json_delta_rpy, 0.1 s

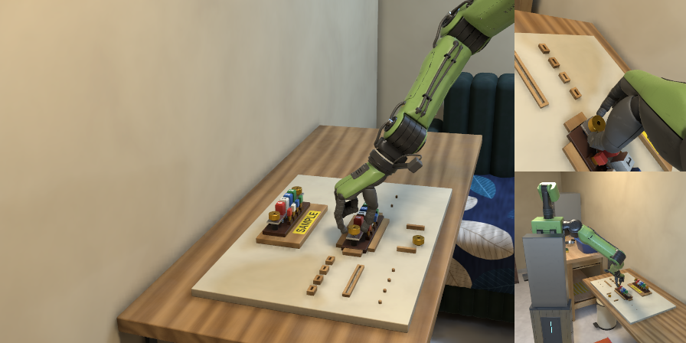R 276 -496 890, 1 -3 -100, 80 -59 2, 16, tips 15 25 124, 15 67 125, 6 45 62, -10 43 56. Base. Camera 1256 349 1491, -61 -71 -34, -75 66 -5

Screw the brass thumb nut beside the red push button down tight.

{"arm": {"position": {"x": -0.3, "y": 0.3, "z": 0.4}, "rotation": {"roll": -3.7, "pitch": 1.0, "yaw": 10.1}, "index": {"index_x": 0.0, "index_y": 1.0, "index_z": 0.0}, "middle": {"middle_x": 0.0, "middle_y": -0.5, "middle_z": 3.0}, "ring": {"ring_x": 0.0, "ring_y": -0.5, "ring_z": 2.5}}}
